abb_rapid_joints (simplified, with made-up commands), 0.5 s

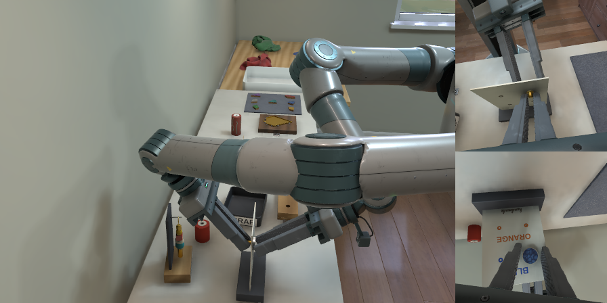R joints 101 -21 -118 104 -140 92 -33, 561 235 125, 87 12 -48, 1 97 26, 36. L joints 97 25 -112 63 126 -108 35, 601 234 130, -62 0 -78, 1 100 -1, 10. Torso joints 701. Base. Camera 557 960 722, 9 -88 -46, -99 -11 1
T_ROB_R: MoveAbsJ [100.9,-21.5,-117.9,103.9,-140.5,92.0,-32.7], v10, fine, tool0;
T_ROB_R: g_MoveTo 36.3;
T_ROB_L: MoveAbsJ [96.6,25.4,-111.6,63.3,125.9,-107.6,35.3], v10, fine, tool0;
T_ROB_L: g_MoveTo 9.7;
Set_torso [700.7];
Set_base [0.0,0.0,0.0];

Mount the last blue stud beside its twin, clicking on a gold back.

T_ROB_R: MoveAbsJ [101.0,-22.0,-117.5,105.5,-140.0,93.8,-31.6], v20, fine, tool0;
T_ROB_L: MoveAbsJ [96.5,23.6,-111.5,59.7,125.1,-108.8,33.4], v30, fine, tool0;
T_ROB_L: g_MoveTo 14.8;
Set_base [0.0,0.1,0.0];
